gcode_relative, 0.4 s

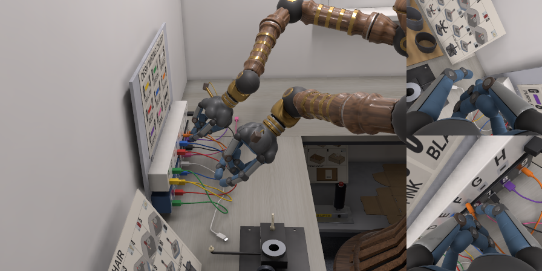R 838 -2 138, 70 6 -71, -71 -6 -70, 0, tips 0 27 136, 18 1 179, 0 -26 93, -18 0 179. L 672 412 244, 68 38 -63, 55 31 77, 0, tips 0 -27 137, 17 0 179, 0 26 93, -17 0 179. Base. Camera 508 1443 962, 17 -85 -49, -98 -17 -6

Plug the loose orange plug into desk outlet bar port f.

T1 G91 G1 X-1.4 Y-0.1 Z-1.4 A0.1 B-0.4 C0.0 S0.0
